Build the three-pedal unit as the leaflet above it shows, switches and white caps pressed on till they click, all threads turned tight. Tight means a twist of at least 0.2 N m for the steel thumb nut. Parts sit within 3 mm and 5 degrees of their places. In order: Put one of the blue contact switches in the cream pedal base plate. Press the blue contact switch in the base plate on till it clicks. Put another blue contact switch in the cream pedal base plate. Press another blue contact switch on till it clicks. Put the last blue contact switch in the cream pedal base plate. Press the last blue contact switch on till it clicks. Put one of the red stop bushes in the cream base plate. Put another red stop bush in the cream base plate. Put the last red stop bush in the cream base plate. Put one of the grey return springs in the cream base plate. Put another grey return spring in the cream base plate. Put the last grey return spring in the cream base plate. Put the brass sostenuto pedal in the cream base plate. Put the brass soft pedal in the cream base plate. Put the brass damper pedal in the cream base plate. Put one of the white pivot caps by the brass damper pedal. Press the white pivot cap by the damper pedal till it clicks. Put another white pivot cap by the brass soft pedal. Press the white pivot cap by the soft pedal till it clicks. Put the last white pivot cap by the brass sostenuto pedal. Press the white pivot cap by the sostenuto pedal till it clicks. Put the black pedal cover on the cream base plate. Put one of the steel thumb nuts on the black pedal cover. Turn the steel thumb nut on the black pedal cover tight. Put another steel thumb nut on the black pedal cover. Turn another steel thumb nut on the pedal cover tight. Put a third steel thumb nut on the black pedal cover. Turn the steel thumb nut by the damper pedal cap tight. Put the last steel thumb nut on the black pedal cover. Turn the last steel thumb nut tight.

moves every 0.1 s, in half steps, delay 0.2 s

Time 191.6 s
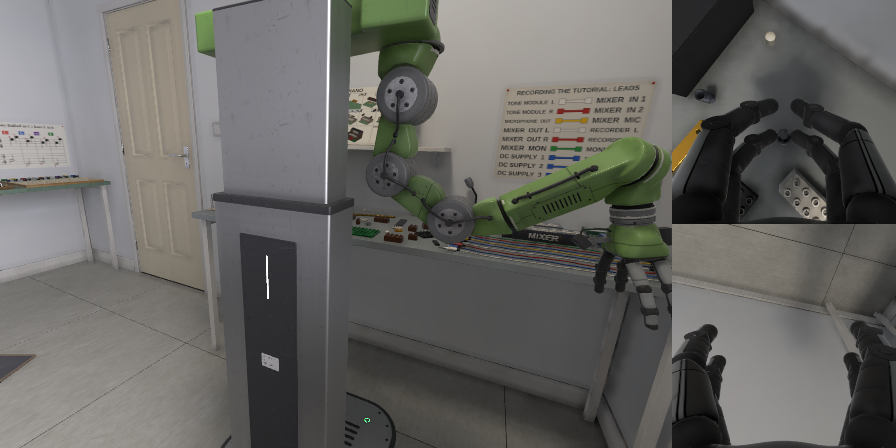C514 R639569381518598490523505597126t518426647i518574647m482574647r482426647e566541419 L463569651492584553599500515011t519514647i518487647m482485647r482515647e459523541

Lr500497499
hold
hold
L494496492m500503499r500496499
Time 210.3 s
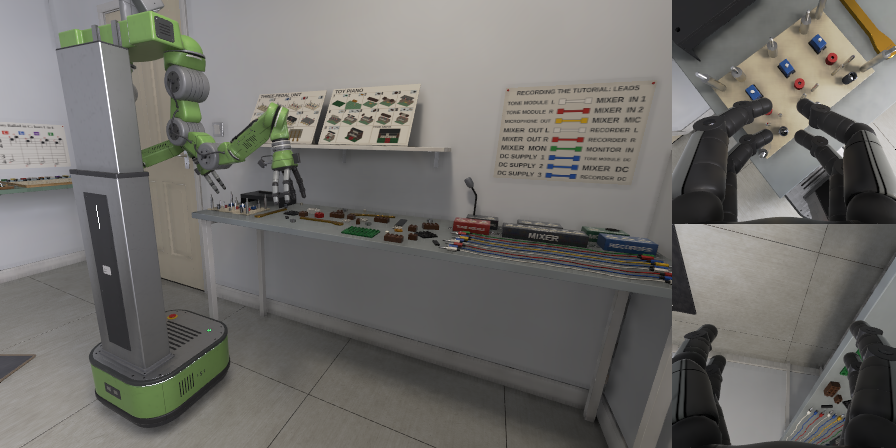C514 R464544501518598491523505597126t518426647i518574647m482574647r482426647e391514539 L358555632546586521541500409023t519520647i518480647m482481647r482520647e261524590

L497492499
L497498499
hold
hold
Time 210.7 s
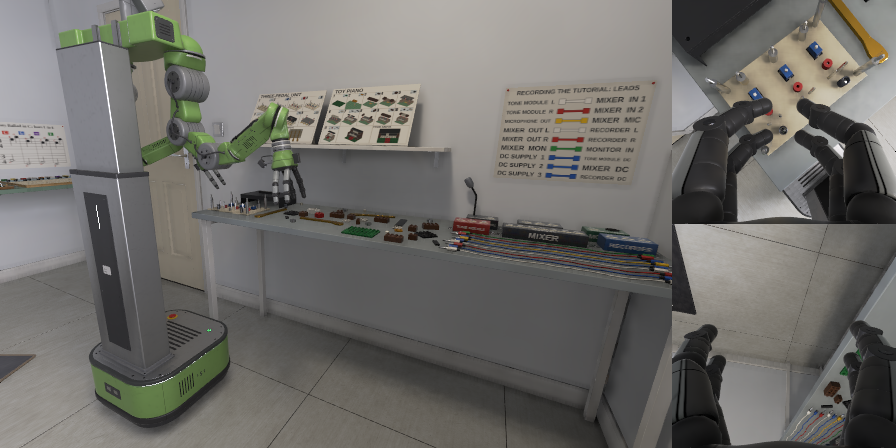C514 R464544501518598491523505597126t518426647i518574647m482574647r482426647e391514539 L358551632546586520541500409023t519520647i518480647m482481647r482520647e263523590

hold
hold
L498500501
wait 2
L498500501
B500496500
B500489500
L500500500 B500481500
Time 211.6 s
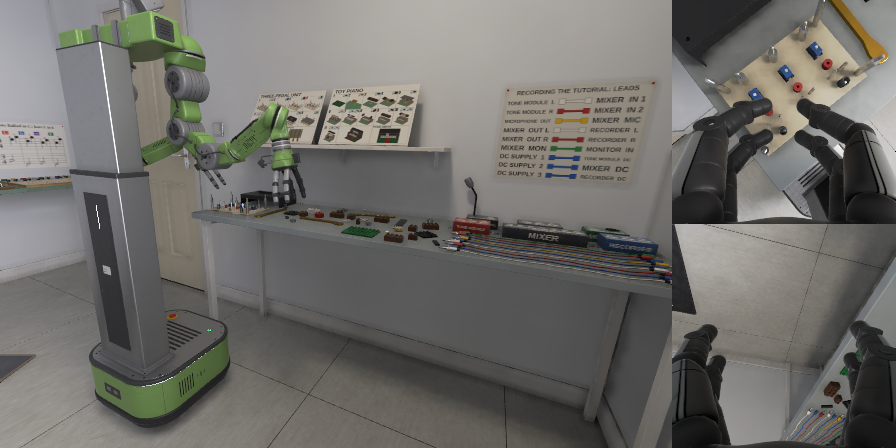C514 R464544501518598491523505597126t518426647i518574647m482574647r482426647e391514539 L358551632546587520541500409023t519520647i518480647m482481647r482520647e263523590

B499474500
B499466500
B499459500
B500453500
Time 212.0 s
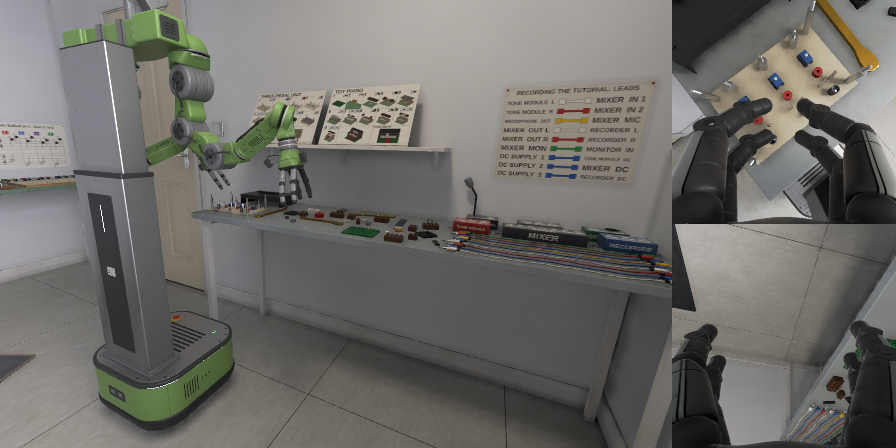C514 R472544497518598490523505597126t518426647i518574647m482574647r482426647e397514536 L366551629546586520541500409023t519520647i518480647m482481647r482520647e270523587

B500448499
B499444499
B499441500
B499439500
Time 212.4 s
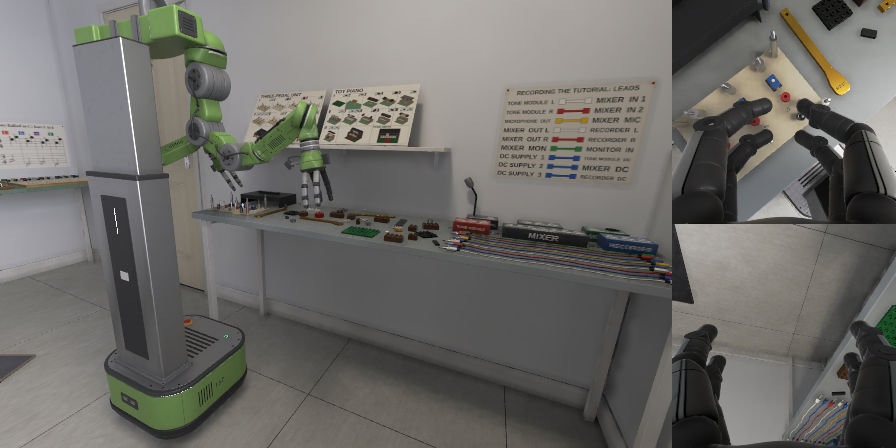C514 R491544488518598490523505597126t518426647i518574647m482574647r482426647e415514527 L385551619546586520541500409023t519520647i518480647m482481647r482520647e287523579

B499438500
B499439500
B499440500
B499443499
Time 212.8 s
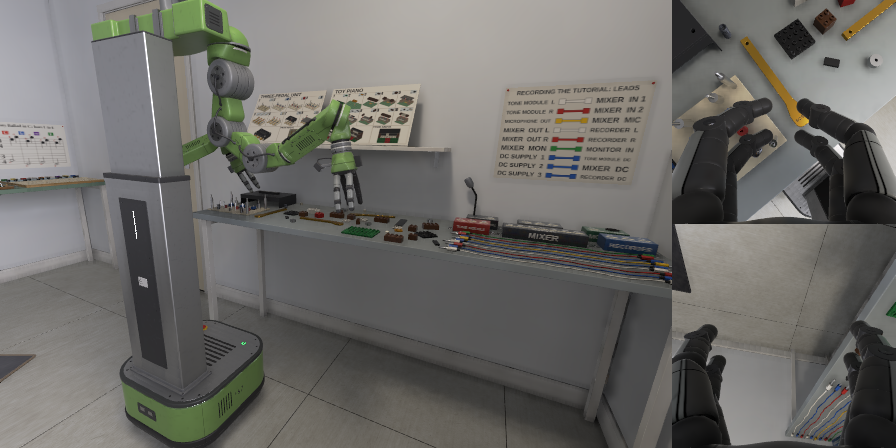C514 R512544477518598491523505597126t518426647i518574647m482574647r482426647e438514516 L406551609546587520541500409023t519520647i518480647m482481647r482520647e311523567

B499446499
B499451500
B499457500
B500463500
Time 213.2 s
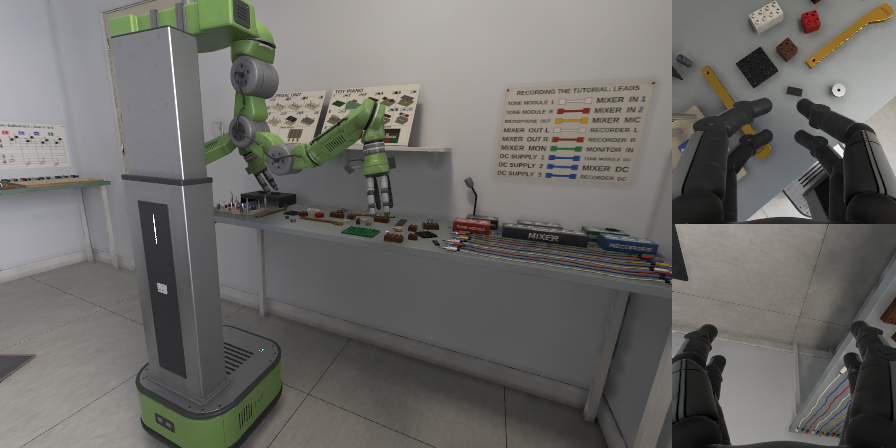C514 R536544465518598491523505597126t518426647i518574647m482574647r482426647e460514505 L431551597546587520540500409023t519520647i518480647m482481647r482520647e333523556

B500470500
B500478500
B499486500
hold
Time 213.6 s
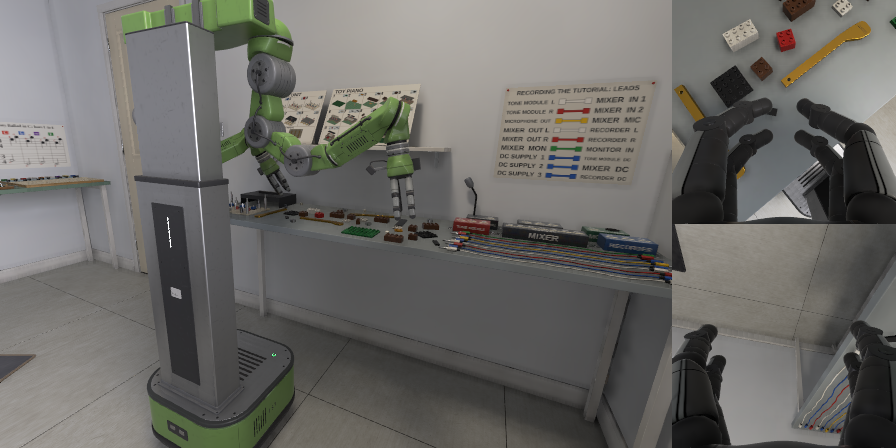C514 R550544458518598491523505597126t518426647i518574647m482574647r482426647e475514498 L444551590546587520540500409023t519520647i518480647m482481647r482520647e347523549

hold
hold
hold
hold
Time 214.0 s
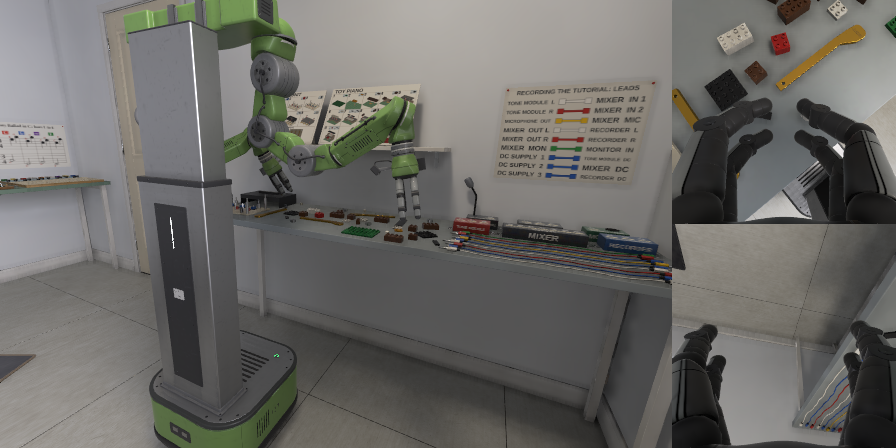C514 R551544457518598491523505597126t518426647i518574647m482574647r482426647e478514496 L446551589546586520540500409023t519520647i518480647m482481647r482520647e350523547

hold
hold
hold
hold
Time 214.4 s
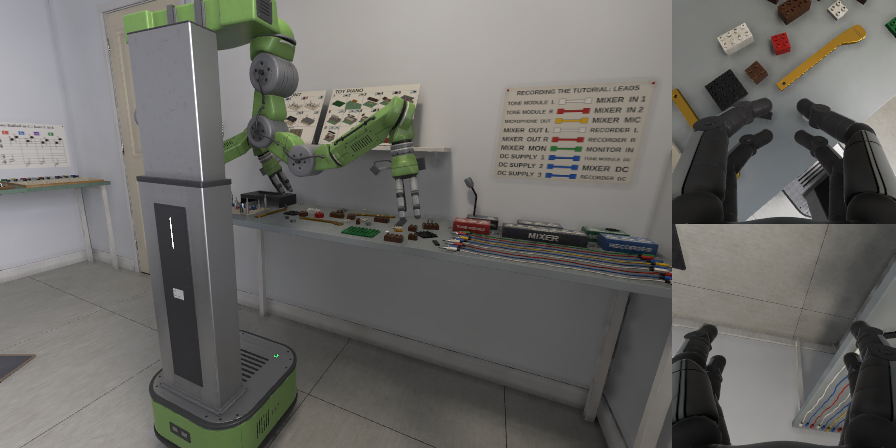C514 R552544457518598491523505597126t518426647i518574647m482574647r482426647e478514496 L446551589546587520540500409023t519520647i518480647m482481647r482520647e351523547

L496500508500494500500t500501500i500499500m500499500r500501500
L496502515501488497500
L497504528502478496500
L495504542502466496500
